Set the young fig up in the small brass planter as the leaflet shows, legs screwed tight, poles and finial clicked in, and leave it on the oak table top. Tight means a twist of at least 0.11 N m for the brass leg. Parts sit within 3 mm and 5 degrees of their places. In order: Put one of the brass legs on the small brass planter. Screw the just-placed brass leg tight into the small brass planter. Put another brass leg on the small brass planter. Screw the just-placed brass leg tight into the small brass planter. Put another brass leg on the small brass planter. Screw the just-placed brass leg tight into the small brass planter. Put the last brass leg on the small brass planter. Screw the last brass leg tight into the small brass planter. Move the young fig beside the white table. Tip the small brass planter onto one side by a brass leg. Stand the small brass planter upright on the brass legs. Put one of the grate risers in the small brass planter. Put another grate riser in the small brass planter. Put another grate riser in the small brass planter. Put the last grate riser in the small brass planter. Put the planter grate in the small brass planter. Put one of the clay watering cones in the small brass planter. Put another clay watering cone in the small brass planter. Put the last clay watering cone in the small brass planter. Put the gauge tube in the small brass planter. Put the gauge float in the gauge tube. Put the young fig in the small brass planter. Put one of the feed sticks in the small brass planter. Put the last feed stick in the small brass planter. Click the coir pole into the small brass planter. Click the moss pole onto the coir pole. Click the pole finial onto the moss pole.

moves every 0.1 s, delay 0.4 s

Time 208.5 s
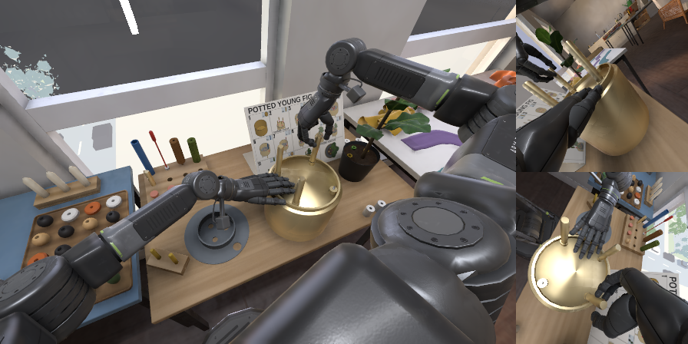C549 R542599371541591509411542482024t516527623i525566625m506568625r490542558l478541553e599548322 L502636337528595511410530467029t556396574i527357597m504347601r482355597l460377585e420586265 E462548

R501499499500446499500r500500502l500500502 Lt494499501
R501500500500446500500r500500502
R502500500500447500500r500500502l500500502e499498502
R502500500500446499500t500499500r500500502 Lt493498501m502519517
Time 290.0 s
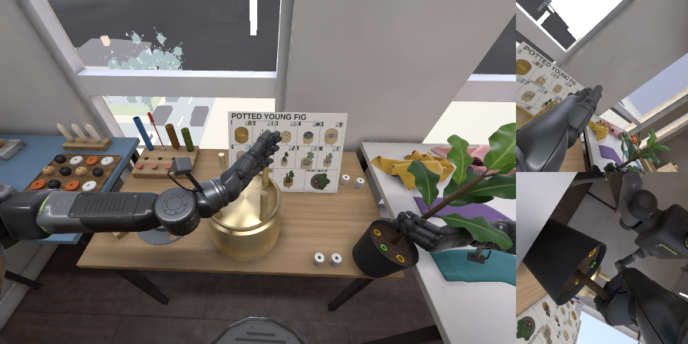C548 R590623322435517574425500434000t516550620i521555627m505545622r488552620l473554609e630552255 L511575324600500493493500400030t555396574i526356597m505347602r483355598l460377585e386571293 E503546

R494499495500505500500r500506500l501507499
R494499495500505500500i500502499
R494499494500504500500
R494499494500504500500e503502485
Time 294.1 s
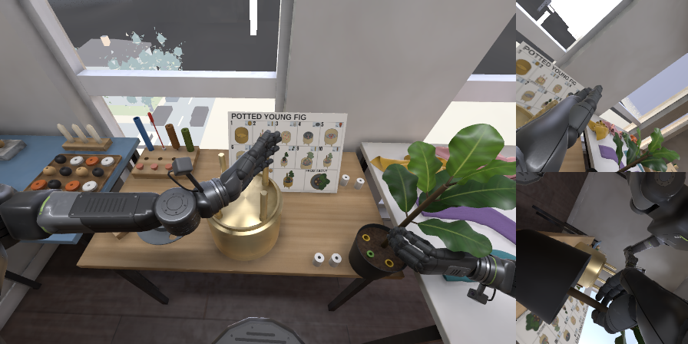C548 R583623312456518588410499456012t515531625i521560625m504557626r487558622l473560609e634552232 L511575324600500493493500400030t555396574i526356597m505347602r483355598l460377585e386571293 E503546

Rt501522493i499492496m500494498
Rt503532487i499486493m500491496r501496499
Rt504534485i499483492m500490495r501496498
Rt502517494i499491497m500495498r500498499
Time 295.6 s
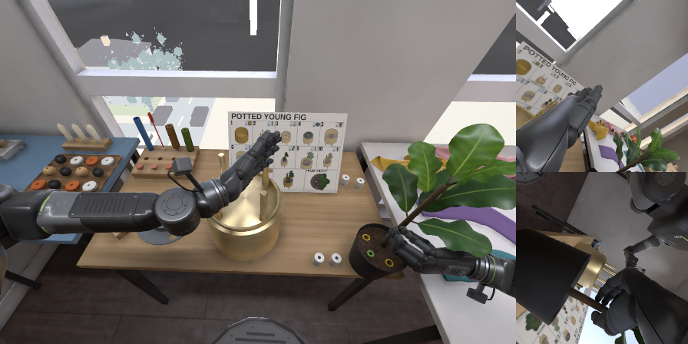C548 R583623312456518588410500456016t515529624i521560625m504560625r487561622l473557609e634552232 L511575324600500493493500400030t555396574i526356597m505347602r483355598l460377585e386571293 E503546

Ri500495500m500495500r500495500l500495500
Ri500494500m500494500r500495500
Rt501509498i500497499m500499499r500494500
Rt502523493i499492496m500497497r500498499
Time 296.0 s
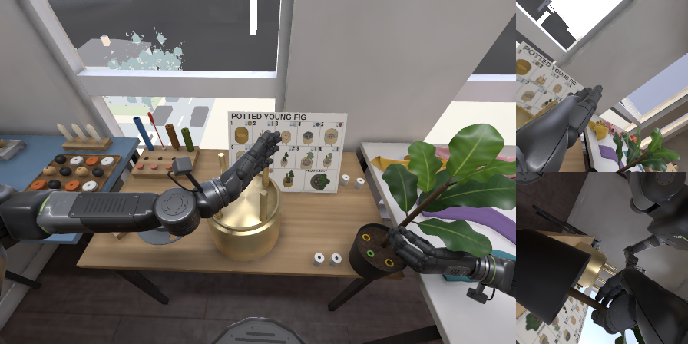C548 R583623312456518588410499456012t515531625i521558625m504558626r488558622l472557609e634553232 L511575324600500493493500400030t555396574i526356597m505347602r483355598l460377585e386571293 E503546

Rt504535486i499487493m500494496r501495498
Rt504536484i499484492m500492495r501493497
Ri499482492m501490495r501493497l501498499
hold
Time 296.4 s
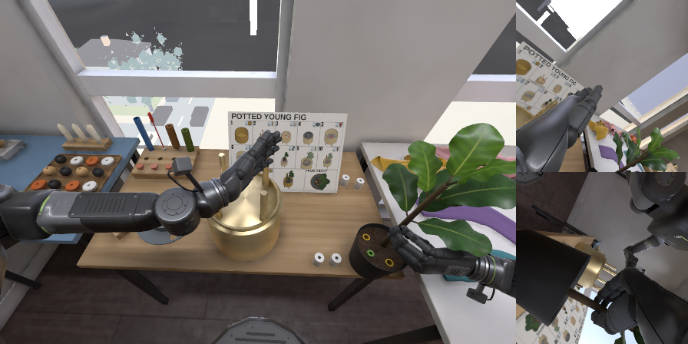C548 R583623312456518588410500456010t515530625i521555626m504555626r487555623l472553609e634553233 L511575324600500493493500400030t555396574i526356597m505347602r483355598l460377585e386571293 E503546

hold
R499498500500501500500m500491496
R499496499500503500500
R499494500500504500500
R500493502500504500500
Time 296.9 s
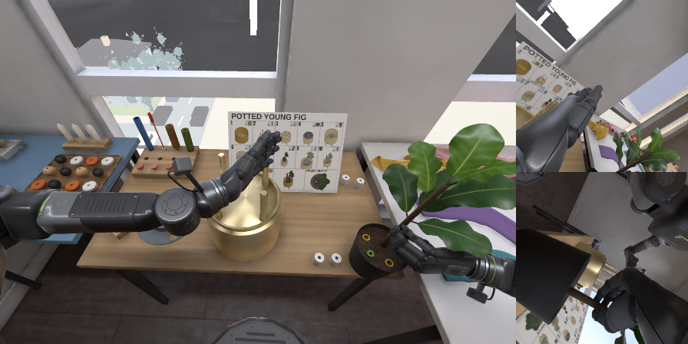C548 R583623312457518588410500456007t515532625i523555625m505555625r487555622l473552609e634552232 L511575324600500493493500400030t555396574i526356597m505347602r483355598l460377585e386571293 E503546

R501493505500504500500l499500500
R503494506500504501500
R504495508501504501500
R506495510501504500500t499534484i496480491
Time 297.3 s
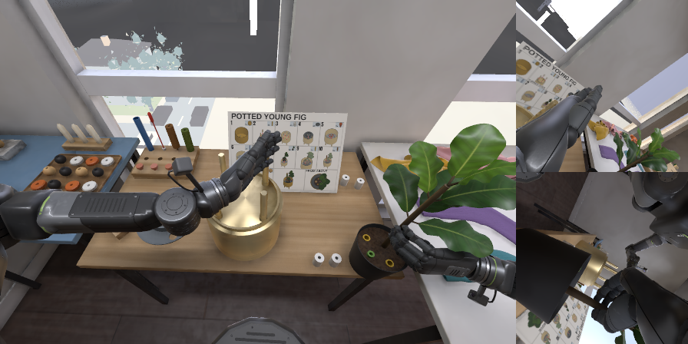C548 R583622312460518590409500460007t517532625i523555625m504555625r487555622l473551608e634552229 L511575324600500493493500400030t555396574i526356597m505347602r483355598l460377585e386571293 E503546

R506496511
R507496511
R506497511
R506497511t498532485l501500500
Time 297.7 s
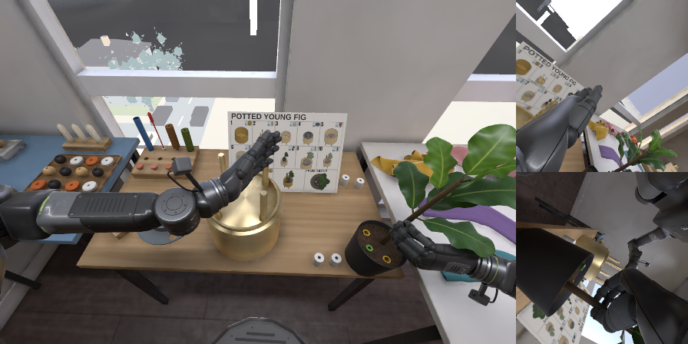C548 R585621315466518592406500465007t519533624i523556626m504554625r488553621l472551609e634552230 L511575324600500493493500400030t555396574i526356597m505347602r483355598l460377585e386571293 E503546

R505497510
R505497508
R503498505
R501498503t496532485i500478490
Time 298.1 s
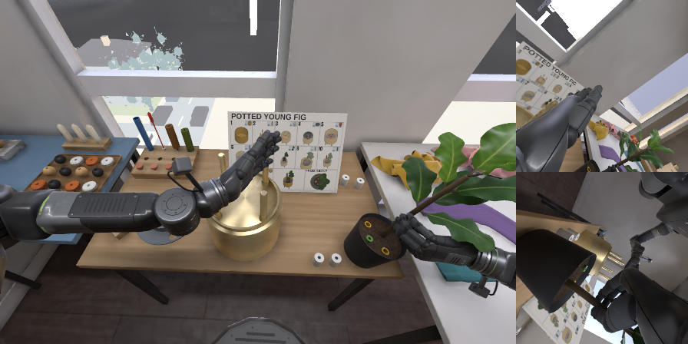C548 R589620320467518593406500466006t519534624i520557626m504554625r488552621l472551609e633552233 L511575324600500493493500400030t555396574i526356597m505347602r483355598l460377585e386571293 E503546

hold
R500497500
hold
hold
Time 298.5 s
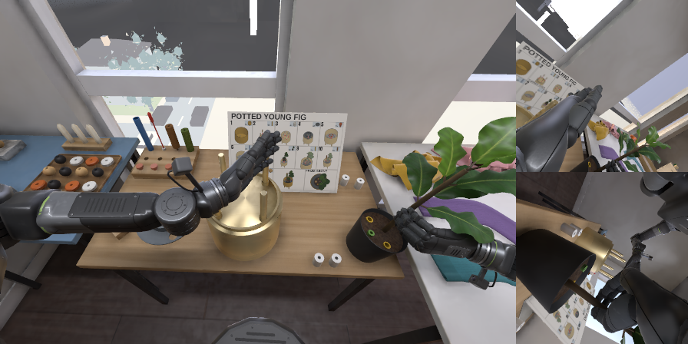C548 R591620323467518593406500466006t518534624i520557626m504554625r488552621l473551609e633553235 L511575324600500493493500400030t555396574i526356597m505347602r483355598l460377585e386571293 E503546

Rt495531486r501497499
hold
hold
R498497499t494531486
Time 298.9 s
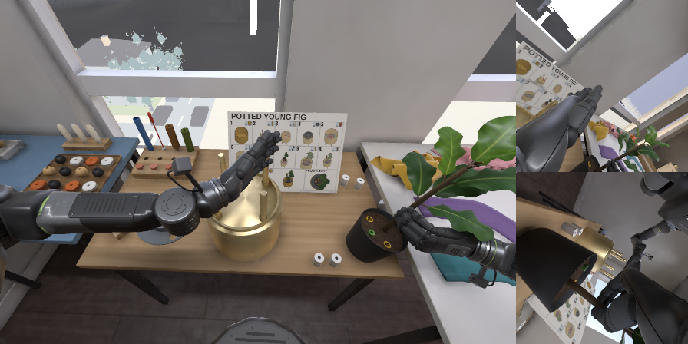C548 R591620323467518593406500466006t518534624i517557626m504554625r488552621l473551609e633553235 L511575324600500493493500400030t555396574i526356597m505347602r483355598l460377585e386571293 E503546

hold
R499497499
hold
Rt493531486i502478490
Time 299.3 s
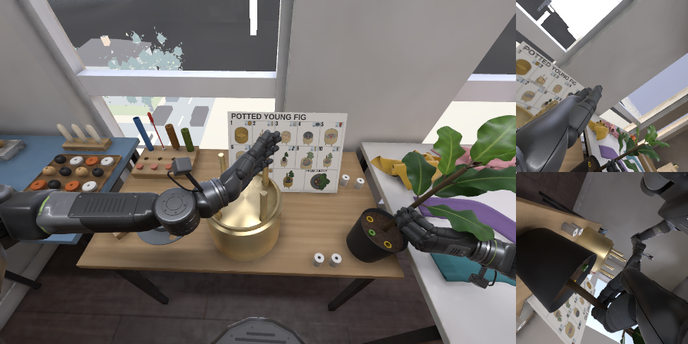C548 R591620323467518593406500466006t518534624i517557626m504554625r488552621l473551609e633553235 L511575324600500493493500400030t555396574i526356597m505347602r483355598l460377585e386571293 E503546

R499497499
hold
R501497500t493532484i496481491
R502496503i495485493m501494497r500496498
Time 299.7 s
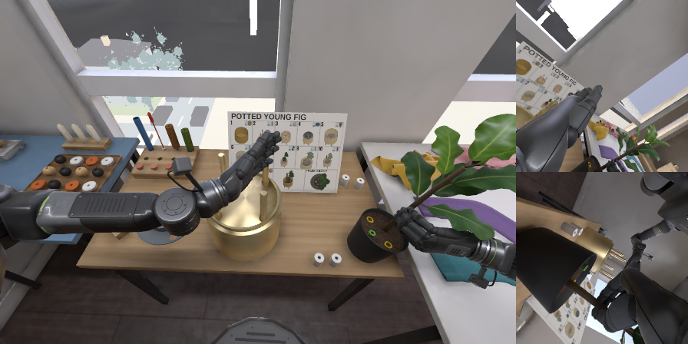C548 R591620323467518593406500466006t517534624i517557626m504554625r488552621l473551609e633553235 L511575324600500493493500400030t555396574i526356597m505347602r483355598l460377585e386571293 E503546

R504496505t497534484i495487494
R505496506t498533485i496485493l501497499
R507497506t498531486i498482492r501495498l502497499
R506498505t499528488i498479491m500493498r500497499
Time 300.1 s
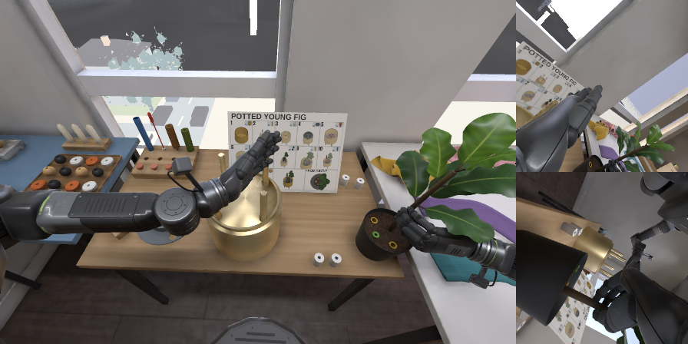C548 R591620323467518593406500466005t513533624i525553625m504553625r488553622l473553609e633553236 L511575324600500493493500400030t555396574i526356597m505347602r483355598l460377585e386571293 E503546

R506501504t508521489i498487494m500492496r500499500l499500500
R504501503t508521489i498487494m500491496
R504501502t507522489i499486494r500499500
R503502501t506521490i498487494
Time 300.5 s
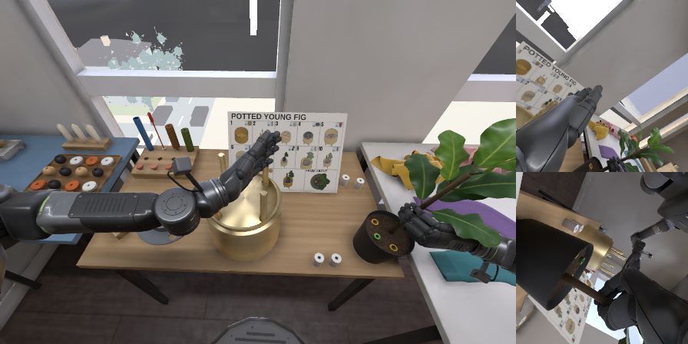C548 R594619326467517593406500466000t511546620i522550623m504553624r488549620l474551608e633553238 L511575324600500493493500400030t555396574i526356597m505347602r483355598l460377585e386571293 E503546

R502503500i499485493m501491496
R499503499i501482492r500499500
R497502499t508521489i502482491
R495502499
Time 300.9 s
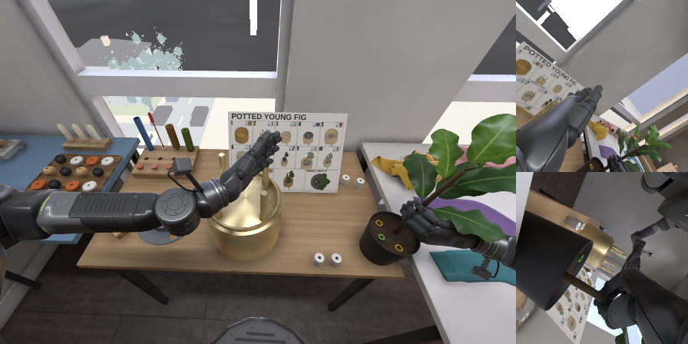C548 R596620328467517593406500466000t512547620i520551624m503552625r488548620l473551608e633553240 L511575324600500493493500400030t555396574i526356597m505347602r483355598l460377585e386571293 E503546

R494503498i500483492r500499500
R493504498i499485493
R492504499t506522488
R490504498r500499500
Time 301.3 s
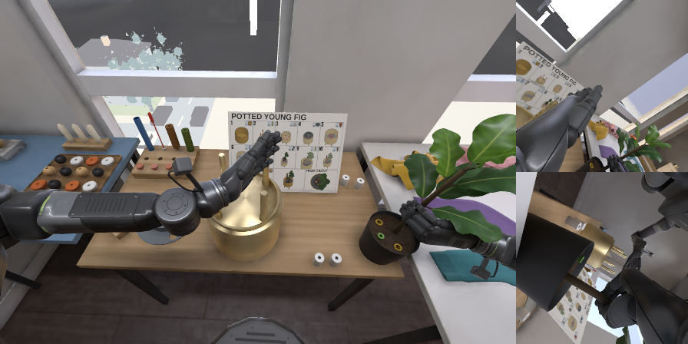C548 R595620328467517593406500466000t511547620i519551624m503552625r488547620l473551608e633553240 L511575324600500493493500400030t555396574i526356597m505347602r483355598l460377585e386571293 E503546

R487504498
R488504498
R489503498r500499500
R492503498i499487494
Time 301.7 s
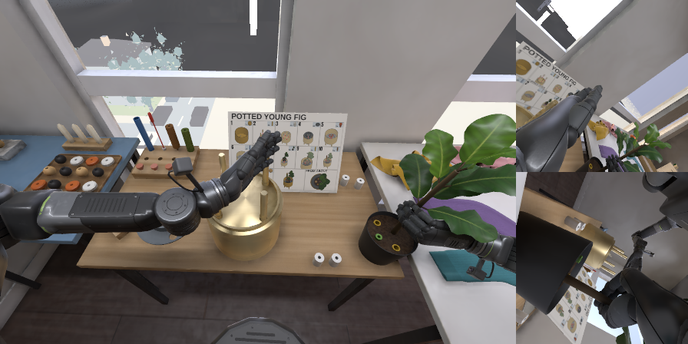C548 R592620328467517593406500467000t511547620i521549624m503552625r488547620l473551609e633553240 L511575324600500493493500400030t555396574i526356597m505347602r483355598l460377585e386571293 E503546

Rt507522488
Rr500499500
Ri500486493
hold
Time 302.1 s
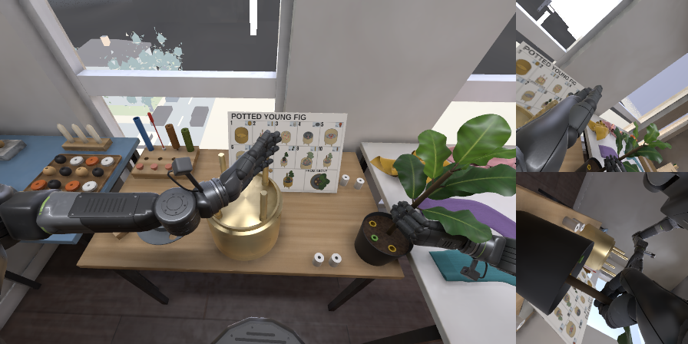C548 R589621328467517593406500466000t511547620i521549624m503552625r488545620l473551609e633553240 L511575324600500493493500400030t555396574i526356597m505347602r483355598l460377585e386571293 E503546

R497503499t505517492i500489496m501493497r500499500
R496504498t501506498i499497499m501498499r501500500
R495504497t500499500i499501500m500501500r500501500l500501500
Rt500499500i499502500m500501500r500502500l500502500
Rt500499500i500502500m500501500r499503500l500503500
Rt501498500i499503500m500502500r500503500l500503500
